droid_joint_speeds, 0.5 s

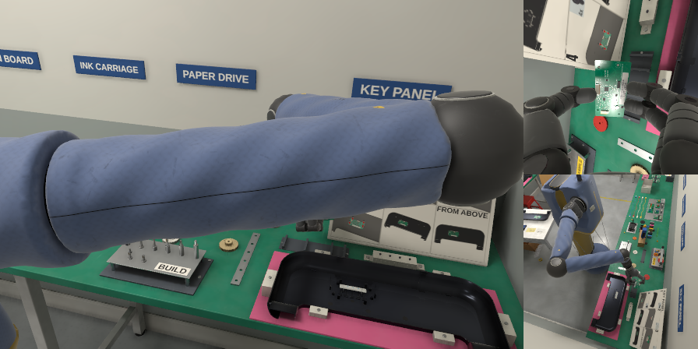R joints 114 69 -124 118 -63 -31 -52, 762 -527 114, 53 -22 -82, -85 -16 -51, 43, tips 0 -33 159, 15 32 160, -15 33 160. Torso joints 647. Base. Camera -143 -681 680, 84 29 -45, 33 -94 2

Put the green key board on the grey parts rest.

[0.18, 0.30, 0.00, 0.02, -0.41, 0.42, -0.18, 0.81, 0.000, 0.000, 0.000, 0.000, 0.000, 0.000, 0.000, 0.000, 0.000, -0.001, 0.000, 0.000, 0.000]
